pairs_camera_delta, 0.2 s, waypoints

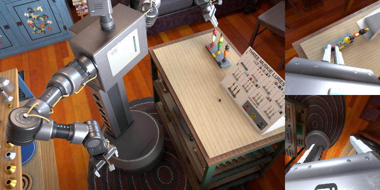R -164 320 1176, 9 60 80, -64 65 -41, 110. L 490 -474 1709, 56 64 53, -38 76 -53, 12. Base. Camera 1355, -9 -60 -80

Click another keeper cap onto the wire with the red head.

R: position x=+0 y=+0 z=+0 | L: position x=-1 y=+2 z=+2 rotation rx=+0.1 ry=+0.1 rz=+0.0 grip=-12 | base forward=+0 left=+0 turn_left=+0.0
